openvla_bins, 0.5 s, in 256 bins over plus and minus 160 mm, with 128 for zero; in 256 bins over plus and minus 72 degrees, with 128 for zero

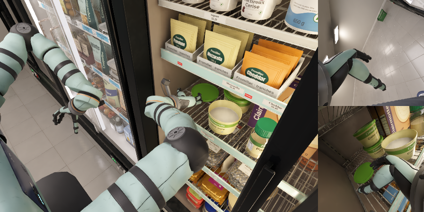R 121 -53 813, 18 -44 88, 95 30 -5, 67, tips 13 0 104, 17 79 105, 3 79 105. L -363 80 801, -25 87 42, 89 38 -25, 80, tips 13 7 104, 17 -86 105, 3 -85 105. Camera 1660, -5 -72 -69

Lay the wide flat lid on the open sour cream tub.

128 128 128 128 128 128 211 128 128 128 128 128 128 128 128 128 130 154 153 128 128 128 253 128 128 128 128 128 128 128 128 128
